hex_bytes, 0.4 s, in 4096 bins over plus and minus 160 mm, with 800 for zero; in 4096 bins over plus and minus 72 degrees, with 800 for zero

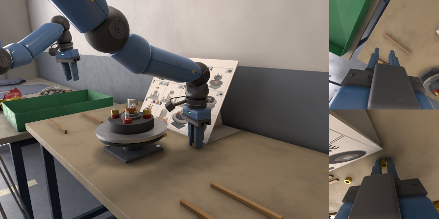R 94 328 778, -1 100 1, 44 1 -90, 20. L -413 155 1137, 6 99 14, 91 0 -41, 30. Base. Camera 341, -1 26 96, 100 2 0

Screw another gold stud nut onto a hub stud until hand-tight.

7B17C06658008007BCFFF800800800800800800AD2800800800
